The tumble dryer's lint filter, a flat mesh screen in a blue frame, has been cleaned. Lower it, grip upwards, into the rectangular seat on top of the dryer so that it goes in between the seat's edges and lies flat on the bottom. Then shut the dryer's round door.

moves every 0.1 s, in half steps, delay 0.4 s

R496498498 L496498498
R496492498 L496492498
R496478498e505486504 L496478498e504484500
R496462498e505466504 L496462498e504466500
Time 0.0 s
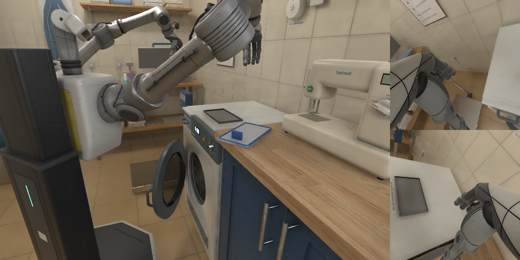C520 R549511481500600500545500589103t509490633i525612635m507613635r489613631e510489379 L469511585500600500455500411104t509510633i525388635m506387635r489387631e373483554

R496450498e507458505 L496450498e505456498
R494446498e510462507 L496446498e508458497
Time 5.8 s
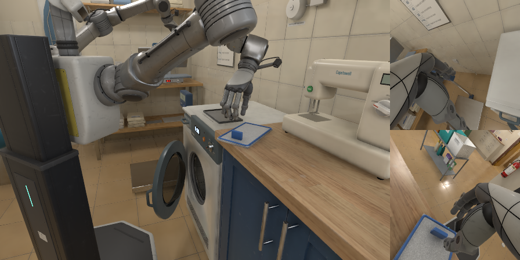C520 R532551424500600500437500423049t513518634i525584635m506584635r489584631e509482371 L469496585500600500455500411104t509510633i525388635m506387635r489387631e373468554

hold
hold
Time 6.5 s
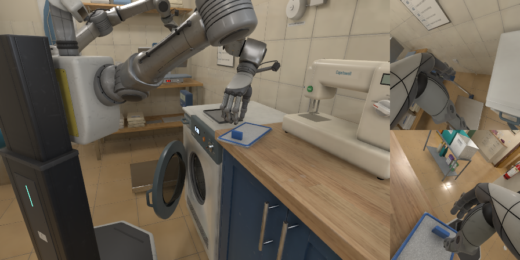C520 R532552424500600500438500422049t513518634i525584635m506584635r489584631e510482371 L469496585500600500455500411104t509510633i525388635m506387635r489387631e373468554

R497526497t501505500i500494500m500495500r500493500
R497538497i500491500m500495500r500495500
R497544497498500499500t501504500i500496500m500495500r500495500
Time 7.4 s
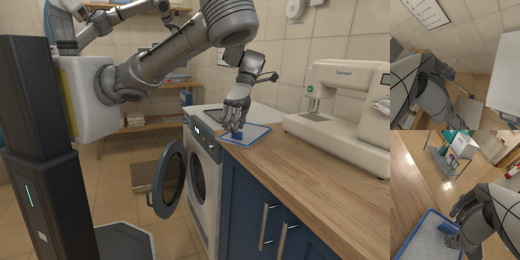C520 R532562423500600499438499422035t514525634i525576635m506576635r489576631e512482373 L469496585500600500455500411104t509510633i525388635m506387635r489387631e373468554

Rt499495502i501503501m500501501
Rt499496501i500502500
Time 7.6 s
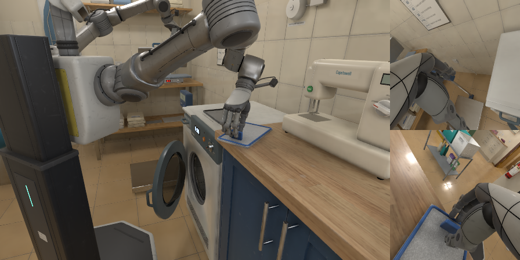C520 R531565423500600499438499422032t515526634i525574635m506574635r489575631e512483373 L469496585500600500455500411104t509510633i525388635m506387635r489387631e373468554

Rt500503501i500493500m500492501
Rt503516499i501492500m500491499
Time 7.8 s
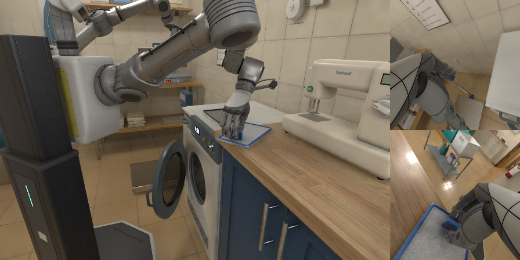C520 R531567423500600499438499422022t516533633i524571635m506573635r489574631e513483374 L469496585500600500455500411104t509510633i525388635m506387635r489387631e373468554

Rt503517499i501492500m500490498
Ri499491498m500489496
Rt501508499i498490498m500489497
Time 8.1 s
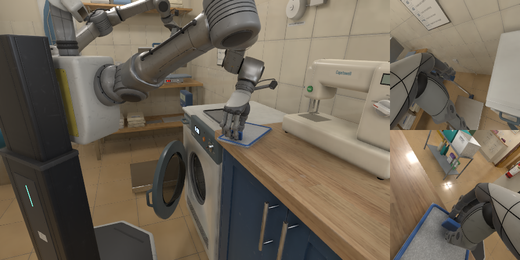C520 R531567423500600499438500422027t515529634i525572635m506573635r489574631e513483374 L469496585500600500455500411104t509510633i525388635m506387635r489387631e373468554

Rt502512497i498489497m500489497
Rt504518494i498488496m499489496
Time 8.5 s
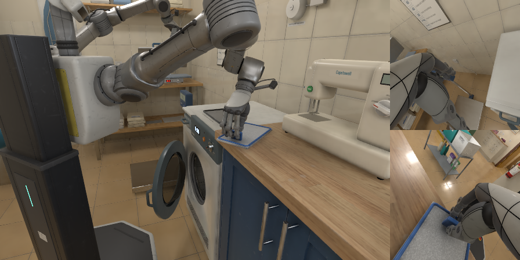C520 R531567423500600499438500422006t517541634i526564636m507564635r489574631e513483374 L469496585500600500455500411104t509510633i525388635m506387635r489387631e373468554

Rt505526490
hold
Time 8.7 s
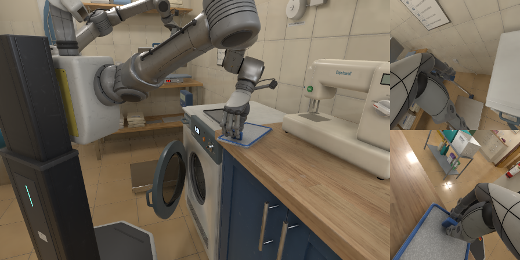C520 R531567423500600500438500422005t517540635i525561635m507561635r489574631e513483374 L469496585500600500455500411104t509510633i525388635m506387635r489387631e373467554

hold
R496484498
R496468498
R496452498
R498444499
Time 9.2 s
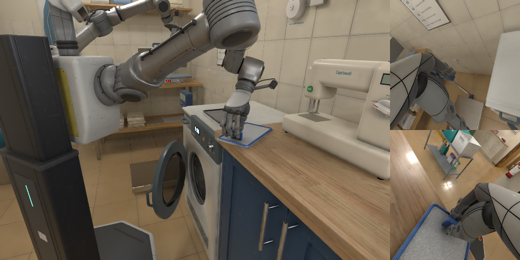C520 R531567423500600500438500422004t517541635i525562636m506561635r489574631e513483374 L469496585500600500455500411104t509510633i525388635m506387635r489387631e373468554

R498444499
R498452499
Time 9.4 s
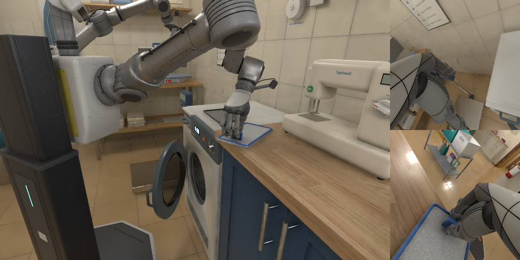C520 R531566423500600500438500422004t517541635i525562636m506561635r489574631e512483373 L469496585500600500455500411104t509510633i525388635m506387635r489387631e373468554

R496470498
hold
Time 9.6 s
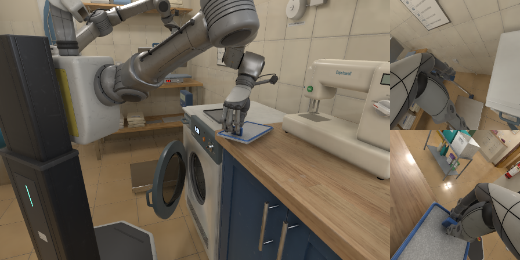C520 R531561423500600500438500422004t517541635i525562636m506561635r489574631e511482372 L469496585500600500455500411104t509510633i525388635m506387635r489387631e373468554

hold
hold
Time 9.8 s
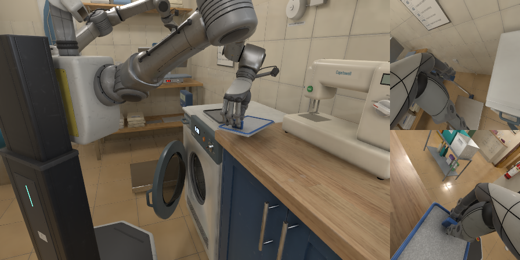C520 R531555423500600500438500422004t517541635i525562636m506561635r489574631e510481371 L469496585500600500455500411104t509510633i525388635m506387635r489387631e373467554

R497498527501504498500
R496496555501510498500
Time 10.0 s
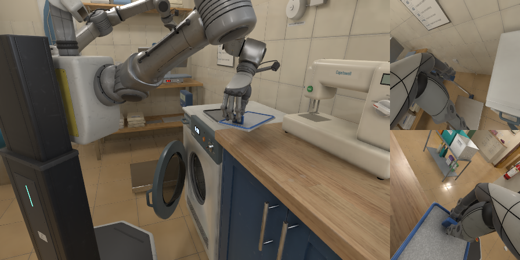C520 R531552423500600500438500422004t517541635i525562636m506561635r489574631e509481371 L469496585500600500455500411104t509510633i525388635m506387635r489387631e373468554

R497496582500522500500
R496496596502532501500
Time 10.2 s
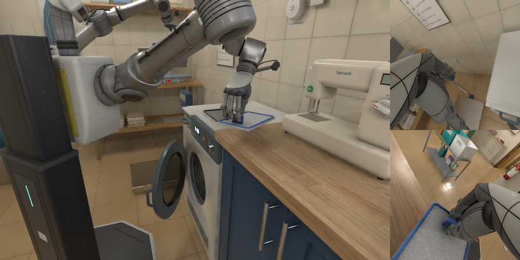C520 R531552423500600499438500422004t517541635i525562636m506561635r489574631e509481371 L469496585500600500455500411104t509510633i525388635m506387635r489387631e373468554

R494496600502536501500
R493496597502538501500
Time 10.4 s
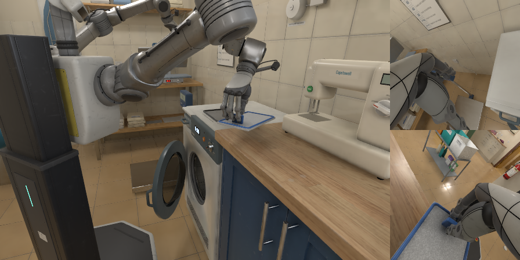C520 R531552423500600499437500422004t517541635i525562636m506561635r489574631e510482372 L469496585500600500455500411104t509510633i525388635m506387635r489387631e373468554

R493498591502538501500
R495500587503538499500
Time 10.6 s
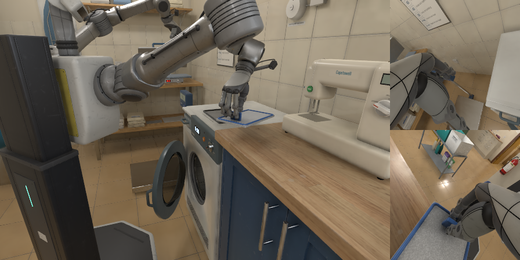C520 R531552431501600499434500425004t517541635i525562636m506561635r489574631e516484377 L468496585500600500455500411104t509510633i525388635m506387635r489387631e373468554

R496500581503540499500 L496498498
R495500578503540499500
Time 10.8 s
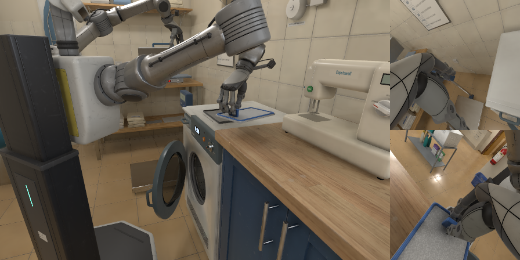C520 R531551444500600499423500437004t517541635i525562636m506561635r489574631e522488383 L469496585500600500455500411104t509510633i525388635m506387635r489387631e373468554

R495500576503540499500
R495500576503538499500
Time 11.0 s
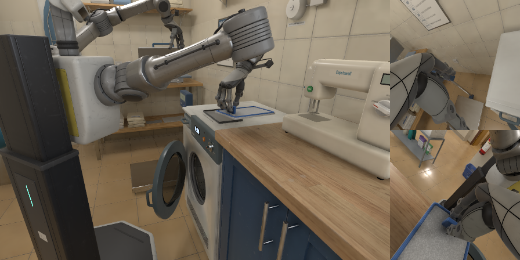C520 R531551454500600499415499448004t517541635i525562636m506561635r489574631e526492390 L469496585500600500455500411104t509510633i525388635m506387635r489387631e372467554

R496500575503538499500
R497502573503540499500e513510540
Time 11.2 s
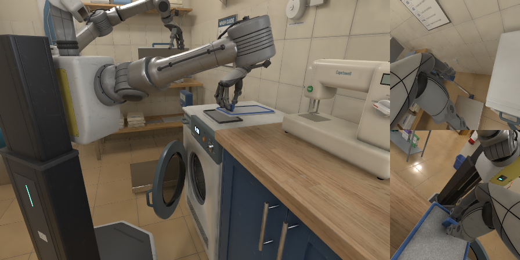C520 R530552463500600499408500460004t517541635i525562636m506561635r489574631e530495395 L469496585500600500455500411104t509510633i525388635m506387635r489387631e372467554

R496502570503540499500
R496502570503538499500
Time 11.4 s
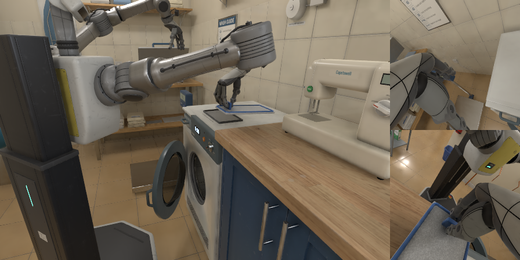C520 R530552471500600499403500474004t517541635i525562636m506561635r489574631e532497399 L469496585500600500455500411104t509510633i525388635m506387635r489387631e373467554

R496502570503540499500
R496502570503540499500
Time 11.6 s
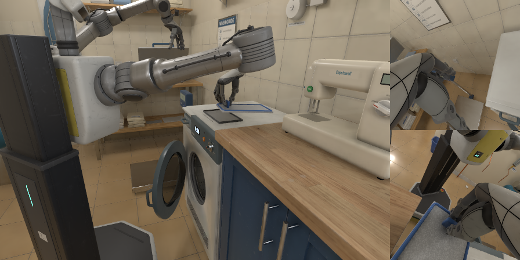C520 R530552479500600499401500487004t517541635i525562636m506561635r489574631e534499403 L469496585500600500455500411104t509510633i525388635m506387635r489387631e373467554

R496504570503538499500
R496504570503538499500
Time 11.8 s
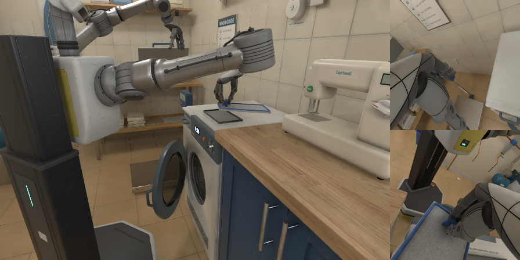C520 R530553487500600499400500502004t517541635i525562636m506561635r489574631e535500407 L469496585500600500455500411104t509510633i525388635m506387635r489387631e373468554

R495504572503540499500
R497504573503540499500
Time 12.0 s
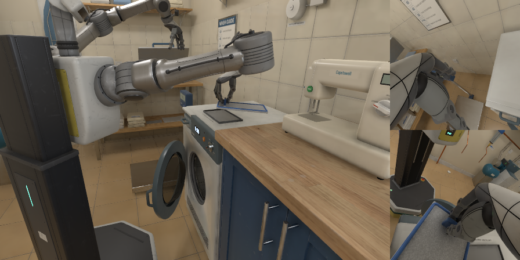C520 R530553494500600499401500516004t517541635i525562636m506561635r489574631e536501410 L469496585500600500455500411104t509510633i525388635m506387635r489387631e373468554

R497504573503538497500
R496506575502538496500
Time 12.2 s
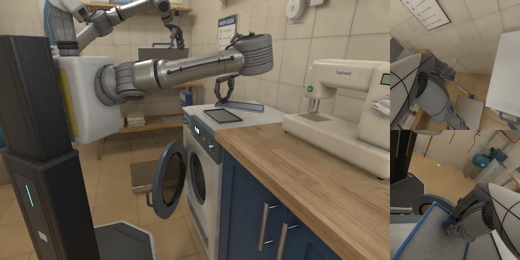C520 R529554502500600499404500529004t517541635i525562636m506561635r489574631e537502414 L469496585500600500455500411104t509510633i525388635m506387635r489387631e373468554

R495508576501540498500e502506540
R496510579503540499500
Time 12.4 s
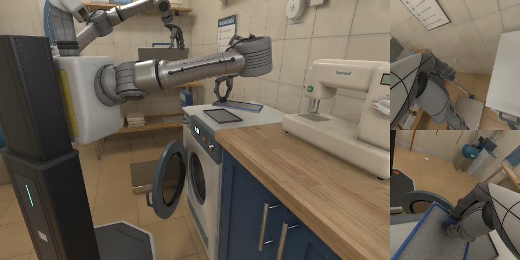C520 R529554509499600499410500543004t517541635i525562636m506561635r489574631e537504417 L469496585500600500455500411104t509510633i525388635m506387635r489387631e373467554

R495512583503540497500
R496516585503538497500
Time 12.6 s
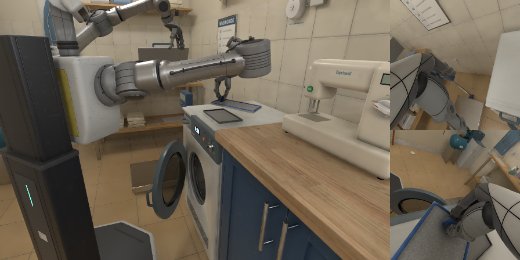C520 R529555517499600500416500555004t517541635i525562636m506561635r489574631e538505421 L469496585500600500455500411104t509510633i525388635m506387635r489387631e373467554

R496522590503538497500
R496528594503538497500
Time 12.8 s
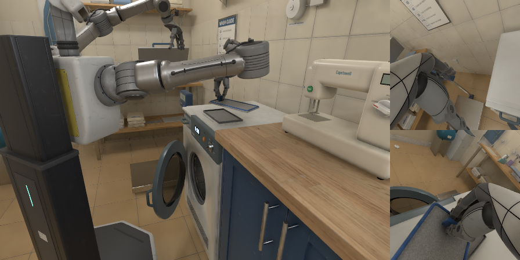C520 R529556525499600499425500566004t517541635i525562636m506561635r489574631e538506425 L469496585500600500455500411104t509510633i525388635m506387635r489387631e373467554

R495534593503536497500e492518575
R495538587502532496500e488518578
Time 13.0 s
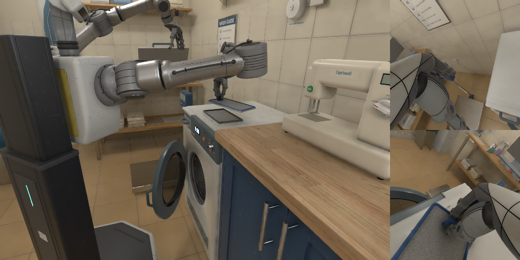C520 R529558534499600499435500576004t517541635i525562636m506561635r489574631e538507431 L469496585500600500455500411104t509510633i525388635m506387635r489387631e373467554

R497536568502520496500e488522562
R496528549e489520550
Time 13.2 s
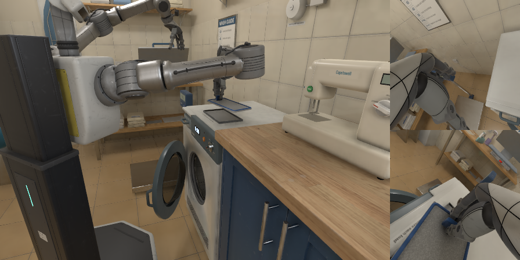C520 R528560544499600499446500584004t517541635i525562636m506561635r489574631e538509437 L469496585500600500455500411104t509510633i525388635m506387635r489387631e373467554

R499516523
hold
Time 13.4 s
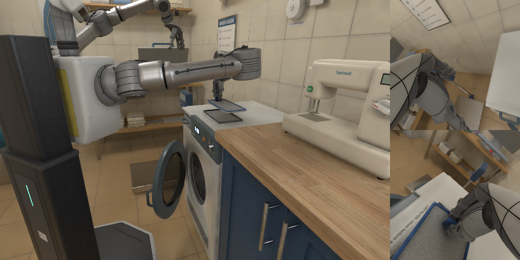C520 R528564554499600500457500590004t517541635i525562636m506561635r489574631e538510444 L469496585500600500455500411104t509510633i525388635m506387635r489387631e373467554

hold
hold
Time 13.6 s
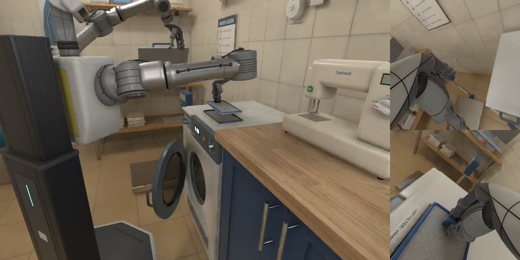C520 R528568562500600499465501594004t517541635i525562636m506561635r489574631e536512451 L469496585500600500455500411104t509510633i525388635m506387635r489387631e373467554

R496512498
R494524498500498500500
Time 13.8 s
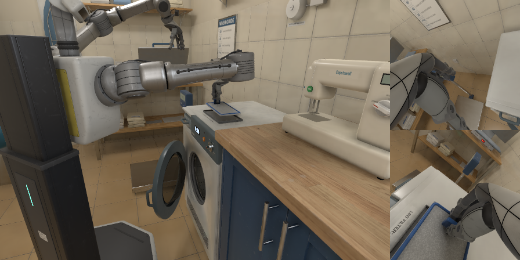C520 R528570565500600500466500594004t517541635i525562636m506561635r489574631e536513454 L469496585500600500455500411104t509510633i525388635m506387635r489387631e373467554

R493526495
R495522496
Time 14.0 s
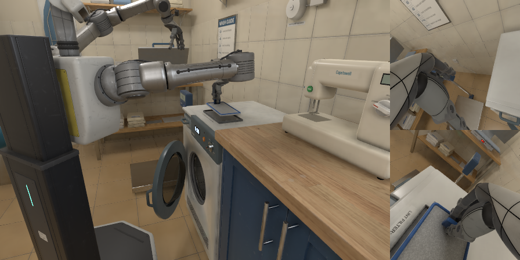C520 R528570565500600500465500594004t517541635i525562636m506561635r489574631e536513454 L469496585500600500455500411104t509510633i525388635m506387635r489387631e373467554

R497520497
R498520499
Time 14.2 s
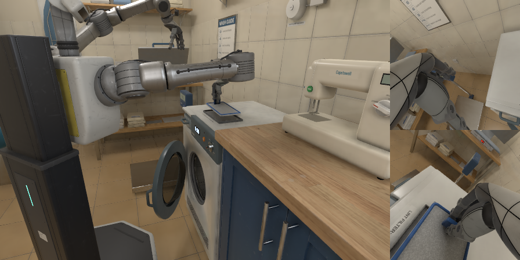C520 R528571565501600500465500594004t517541635i525562636m506561635r489574631e536514454 L469496585500600500455500411104t509510633i525388635m506387635r489387631e373467554

R497518501
R497516501
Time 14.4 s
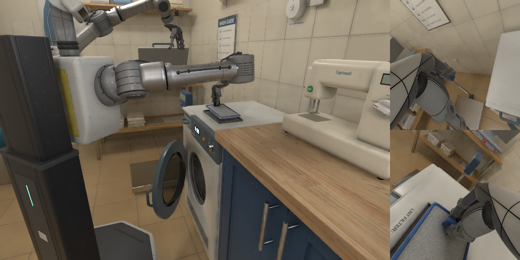C520 R527574565500600500465500594004t517541635i525562636m506561635r489574631e536515454 L469496585500600500455500411104t509510633i525388635m506387635r489387631e373467554

R498512499
R496508498
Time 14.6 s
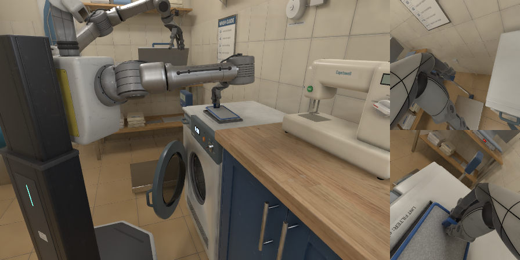C520 R527577564500600500465500594004t517541635i525562636m506561635r489574631e536517454 L469496585500600500455500411104t509510633i525388635m506387635r489387631e373467554

R496502498
hold
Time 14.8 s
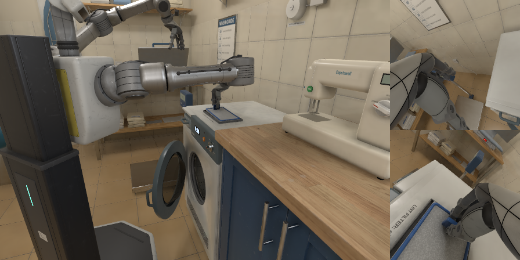C520 R527579565500600500465500594004t517541635i525562636m506561635r489574631e536518454 L469496585500600500455500411104t509510633i525388635m506387635r489387631e373467554

hold
Rt501504499i499491497m500492497
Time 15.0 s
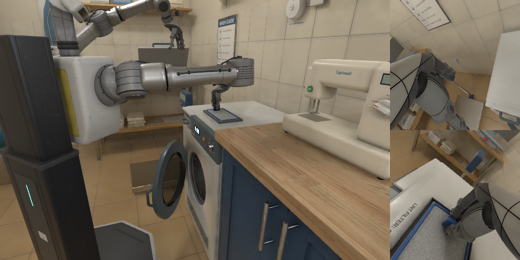C520 R527581565500600500465500594004t517541635i525562636m506561635r489574631e536519454 L469496585500600500455500411104t509510633i525388635m506387635r489387631e373467554

Rt500501499i500497499m500497499
Rt500501500i500501500m500501500
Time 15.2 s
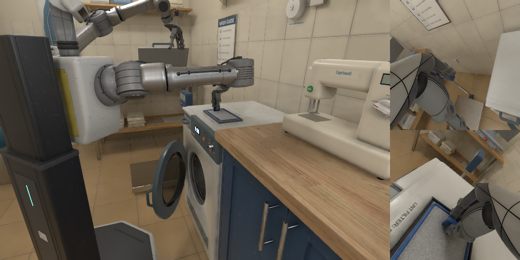C520 R527581565501600500465500594004t517541635i525562636m506561635r489574631e536519454 L469496585500600500455500411104t509510633i525388635m506387635r489387631e373467554

Rt500501499r500501500
Ri500502500m500502500r500502500
R496496498t500500499
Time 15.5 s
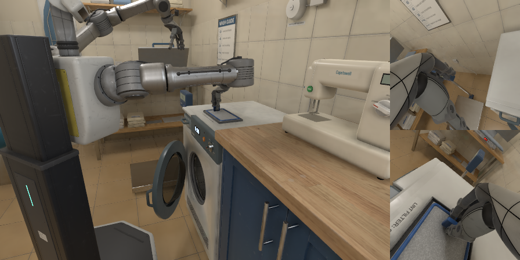C520 R527581565501600500465500594005t517540635i525561636m507561635r489574631e536519454 L469496585500600500455500411104t509510633i525388635m506387635r489387631e373467554

R496484498t500498500i500503500m500503500r500504500
R496468498t499493500i500506500m500506500r500506500
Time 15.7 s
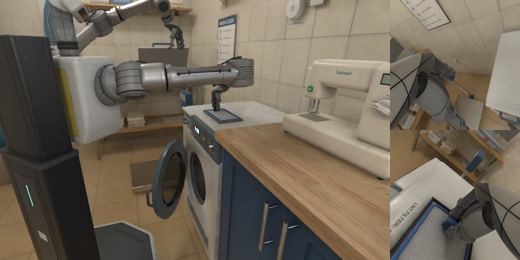C520 R527581565501600500465500594007t516538635i525562636m506562635r489574631e536519454 L469496585500600500455500411104t509510633i525388635m506387635r489387631e373467554

R496450498t499491500i500509500m500509500r500509500
R494438493t499491499i500509500m500509500r500509500
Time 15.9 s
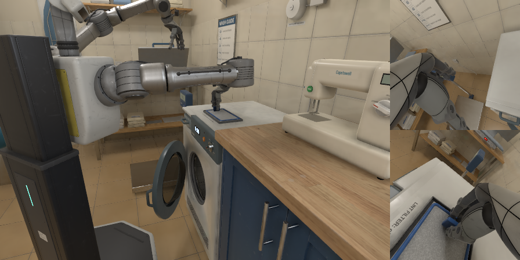C520 R527581565500600500465500594008t516539635i525563636m506563636r489575631e536519454 L469496585500600500455500411104t509510633i525388635m506387635r489387631e373467554

R487430484i500505500m500505500r500505500e500468489
R480432472i500501500r500501500e502462481
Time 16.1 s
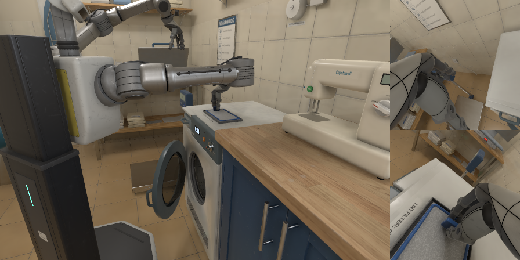C520 R527579565500600500465500594011t516537635i525565636m507565635r489578631e536518454 L469496585500600500455500411104t509510633i525388635m506387635r489387631e373467554

R474440460t500499500r500499500
R469450452r500498500
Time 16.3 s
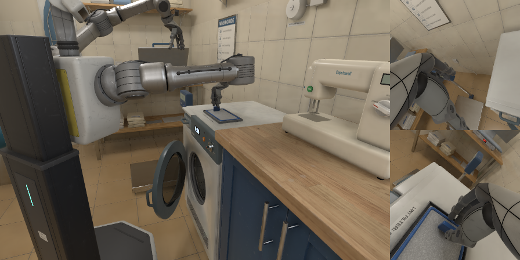C520 R527574564501600500465500594023t515531635i525571636m507571635r489584631e536517454 L469496585500600500455500411104t509510633i525388635m506387635r489387631e373467554

R471460455r500497500
R476470464r500497500
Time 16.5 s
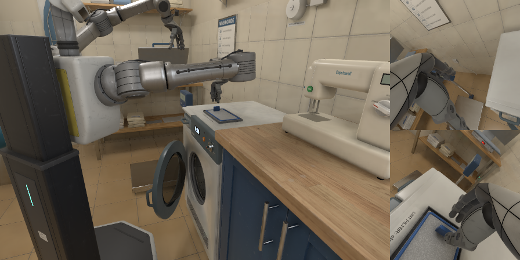C520 R526567562501600500465500594030t515528634i525574636m507574635r489587631e536513452 L469496585500600500455500411104t509510633i525388635m506387635r489387631e373467554

R485484480r500497500
Rr500497500
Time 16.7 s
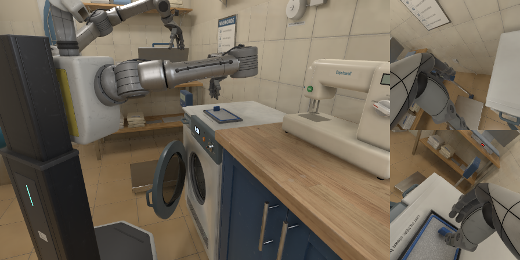C520 R523561558501600501465500594030t515527634i525574636m507574635r489586631e537509448 L469496585500600500455500411104t509510633i525388635m506387635r489387631e373467554

Rr500497500
Rr500497500
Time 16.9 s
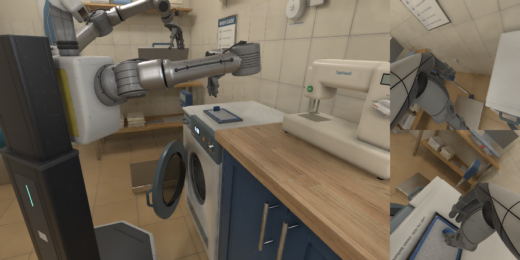C520 R521557553501600501465500594030t515527634i525574636m507574635r489584631e537506443 L469496585500600500455500411104t509510633i525388635m506387635r489387631e373467554

R493498497t500501500i500498500m500498500
R474506491496496498500t501504500i500495500m500495500r500496500
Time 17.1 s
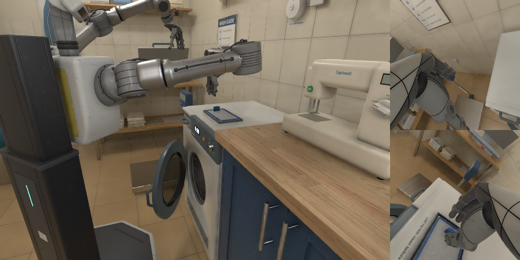C520 R519556552501600501465500594030t515527634i525574636m507574635r489583632e537505441 L469496585500600500455500411104t509510633i525388635m506387635r489387631e373467554

R450516485491492496500r500495500
R424526478485488494500t501504500r500495500
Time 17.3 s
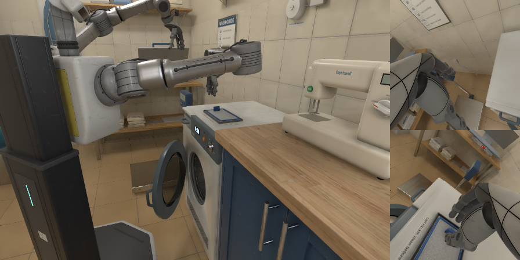C520 R520556552501600500465500594030t515527634i525574636m507574635r489581632e537505441 L469496585500600500455500411104t509510633i525388635m506387635r489387631e373467554

R408534471482486492500t500506499i499495499m500498499r500493500
R398536469481482489500t500499500i499500500m500499500r500499500e491500546
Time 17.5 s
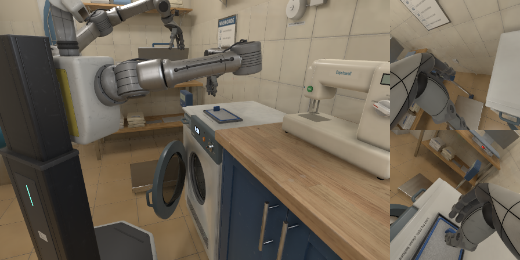C520 R519557552501600500464500593029t515528634i525573636m507573635r489579632e537505441 L469496585500600500455500411104t509510633i525388635m506387635r489387631e373467554

R395538470476480490500t500500501i500501500m500501500r500496500e488496554
R398538469474478489500m500501500
